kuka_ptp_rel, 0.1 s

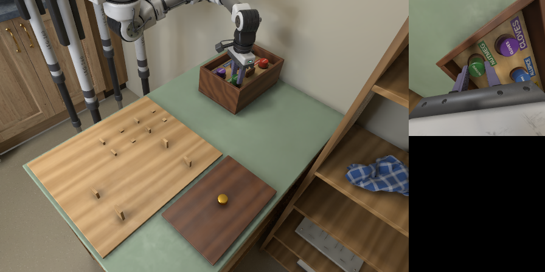R joints -80 100 81 114 77 94 81, 647 166 123, 0 0 -100, -90 43 0, 35. Torso joints 623. Base. Camera 1053 -613 770, -37 54 -76, 78 62 7

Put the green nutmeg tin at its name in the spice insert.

PTP_REL {A1 0.07, A2 -0.22, A3 0.39, A4 0.11, A5 0.36, A6 -0.29, A7 -0.35}
GRIP(31.7)
